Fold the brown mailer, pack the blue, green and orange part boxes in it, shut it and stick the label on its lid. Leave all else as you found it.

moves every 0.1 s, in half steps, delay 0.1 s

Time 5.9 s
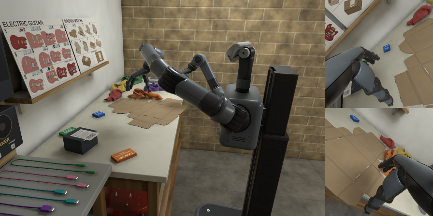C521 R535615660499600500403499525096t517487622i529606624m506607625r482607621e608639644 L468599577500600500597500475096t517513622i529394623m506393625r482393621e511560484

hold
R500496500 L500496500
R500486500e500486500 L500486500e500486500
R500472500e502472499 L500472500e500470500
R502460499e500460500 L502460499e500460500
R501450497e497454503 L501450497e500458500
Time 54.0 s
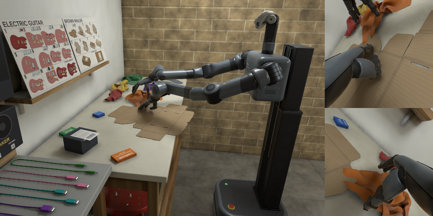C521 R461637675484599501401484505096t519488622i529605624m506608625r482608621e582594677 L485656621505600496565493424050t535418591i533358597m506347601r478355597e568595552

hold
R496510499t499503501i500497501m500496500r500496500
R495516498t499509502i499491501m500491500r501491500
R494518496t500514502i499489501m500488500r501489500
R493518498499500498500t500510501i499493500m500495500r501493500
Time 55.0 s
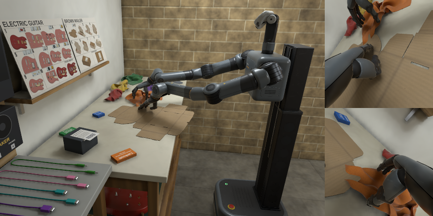C521 R459644675485599501401485505072t517505624i528591625m506595625r483593621e579592670 L485656621505600496565493424050t535418591i533358597m506347601r478355597e568595552

Rt500511500i500494500m500494500r500495500
R499502503501502497500t500491499i500504499m500499500r500500499
R498502501r500501500
R499502498500500500500
Ri500501500
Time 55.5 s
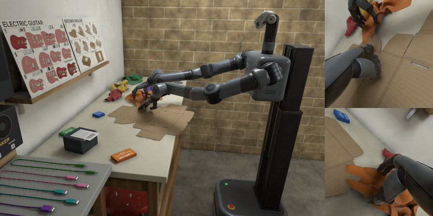C521 R459644674486599501401486506073t517503624i528592625m506592625r483593621e579592670 L485656621505600496565493424050t535418591i533358597m506347601r478355597e568595552

Rt500498500
hold
hold
R498504501
R498512501 L504516494
R497522499 L504518494
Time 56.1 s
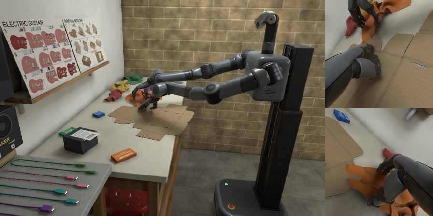C521 R459645675486599501401486506075t517501624i528592625m506592625r483593621e578592669 L485656621505600496565493424050t535418591i533358597m506347601r478355597e568595552

R499528498 L504520494
R499526498
R499518503
L504520494
hold
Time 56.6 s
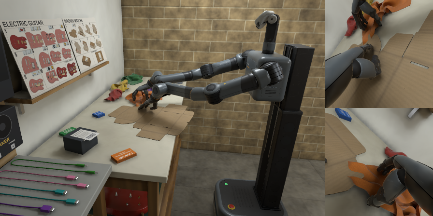C521 R459648674486599501401486506074t517501624i528592625m506592625r483593621e577591666 L485657621504600496565494425050t535418591i533358597m506346600r478355597e569596552

hold
Ri499493500m500493500r501492500
Ri499485500m500488500r501485500
Ri499491502m500492503r501488501
Ri499485499m500485497r501485498
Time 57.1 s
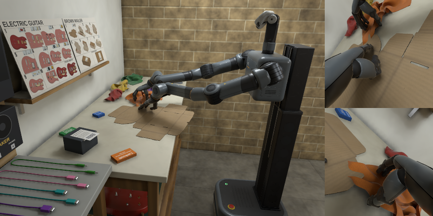C521 R459648674486599501401486506064t517501624i527581625m506583625r484580622e577591666 L485657621504600496565495425050t535418591i533358597m506346600r478355597e569596552

Rt502511500i499485498m500486497r501486497
Rt502516500i499485498m500485496r501486497
Ri499486496m500486495r501486496
Rt502513500i499486495m500487494r501487495
Ri499486495m500487494r501487494
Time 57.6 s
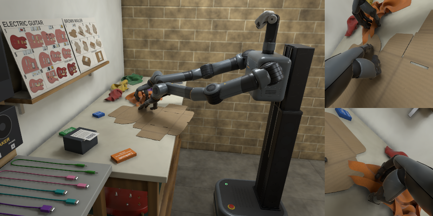C521 R460648675487599501401487506032t518511624i525559621m506561619r486559616e578591666 L485657621504600496565494425050t535418591i533358597m506346600r478355597e569596552

Ri499487494m500488493r501488493
Ri499487493m500489492r501488493
Ri499488492m500489491r501489492
Ri499490493m500490491r501490492
Ri500493494m500491491r501490491
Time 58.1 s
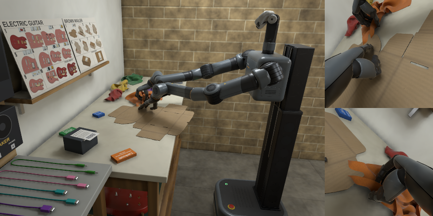C521 R459648675486599501401486506012t518513624i523539611m506543607r488541605e578592667 L485657621504600496566494425050t535418591i533358597m506346600r478355597e569596552

Ri500496495m500492490r501491491
Ri500498496m500494492r500494492
Ri500498496m500497493r500497494
Ri500498496r500499495
Ri500498496r500500496
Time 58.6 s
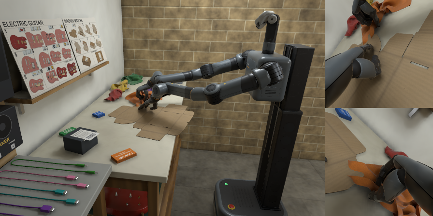C521 R459648675486599501401486506006t518512624i523534603m506535594r488532593e578592667 L485657621504600496565494425050t535418591i533358597m506346600r478355597e569596552

Ri500499496r500500497
Ri500499496r500500498
R496510508501500502500i500499496
R497504516499500504500i500499496
R497500527t501506500
R498500530501500504500t501506499i500500498
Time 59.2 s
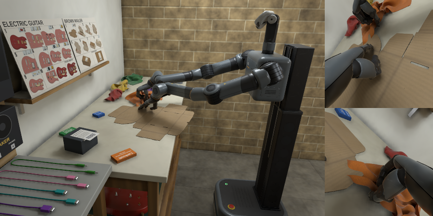C521 R459648677485599501401485506001t519516624i523532596m506535594r488532590e579593670 L485657621504600496565495424050t535418591i533358597m506346600r478355597e569596552

R500498530 L504518494
R501500532501500502500
R499500532t500501500
R500502530499500503500
R499502520
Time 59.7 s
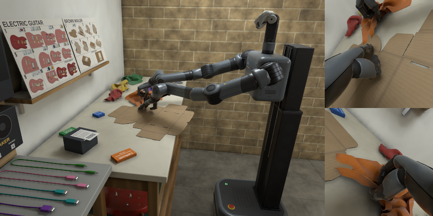C521 R460647685483598502402483505000t520521623i523532595m506535594r488532590e580593674 L485657621504600497565495424050t535418591i533358597m506346601r478355597e569596552

R497504510
hold
hold
R497504497
hold
